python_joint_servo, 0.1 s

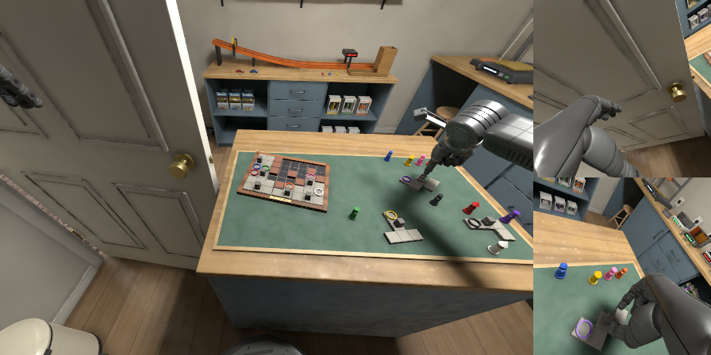R joints 117 76 -115 89 60 -75 76, 500 -572 933, 0 0 -100, 54 -84 0, 11, tips 15 29 124, 15 65 125, 6 44 74, -10 40 66, -22 39 60. L joints 120 65 -66 107 -92 103 -140, 427 322 1191, 0 0 -100, -100 0 0, 96, tips 15 12 123, 21 -106 124, 4 -106 125, -13 -107 122, -28 -104 102. Torso joints 239. Base. Camera 121 -12 1330, 71 -10 -70, -13 -99 1
right.servo_j([2.048, 1.321, -2.008, 1.558, 1.043, -1.310, 1.324])
right.gripper.move(0.011)
right.move_thumb(0.015, 0.029, 0.124)
right.move_index(0.015, 0.065, 0.125)
right.move_middle(0.006, 0.044, 0.074)
right.move_ring(-0.010, 0.040, 0.066)
right.move_little(-0.022, 0.039, 0.060)
left.servo_j([2.087, 1.137, -1.153, 1.861, -1.599, 1.803, -2.440])
left.gripper.move(0.096)
left.move_thumb(0.015, 0.012, 0.123)
left.move_index(0.021, -0.106, 0.124)
left.move_middle(0.004, -0.106, 0.125)
left.move_ring(-0.013, -0.107, 0.122)
left.move_little(-0.028, -0.104, 0.102)
torso.move(0.239)
base.move(0.000, 0.000, 0.000)

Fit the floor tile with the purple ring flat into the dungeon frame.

right.servo_j([2.043, 1.321, -2.010, 1.561, 1.040, -1.306, 1.330])
right.gripper.move(0.010)
right.move_middle(0.006, 0.043, 0.073)
right.move_little(-0.021, 0.039, 0.060)
